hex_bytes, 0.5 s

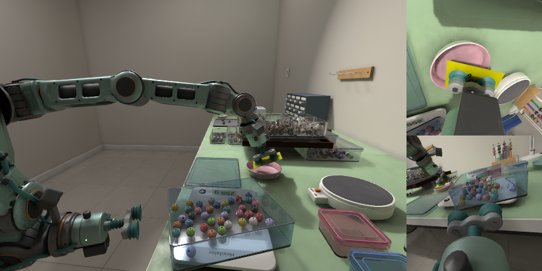R -127 246 296, 97 0 23, 23 1 -97, 40. L 195 233 543, 43 90 -11, 87 -44 -22, 0. Camera 281, -1 26 96, 100 2 0

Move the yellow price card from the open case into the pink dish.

8007FF80080080080000080A7968DC800800800FFF
